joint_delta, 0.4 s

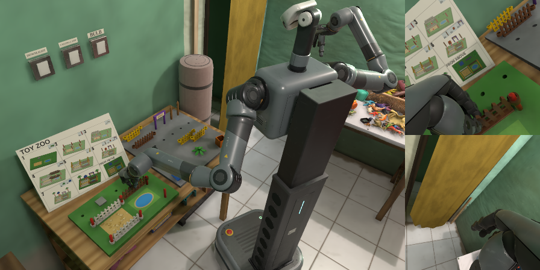R joints -28 68 66 122 -105 98 -156, 359 -451 485, 0 -1 -100, 92 -39 0, 96, tips 17 -13 122, 29 106 123, 6 107 125, -18 107 121. L joints -41 33 29 105 51 -48 -6, 253 618 83, -4 -3 -100, -92 -38 5, 0, tips 16 -39 124, 24 -55 125, 6 -55 124, -14 -43 56. Torso joints 753. Base. Camera -659 782 1107, 67 -38 -64, -47 -88 3

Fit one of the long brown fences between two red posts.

Rt500500500 L513494485472495519487500t505474489i499515493m500510495r500500500 B500500500
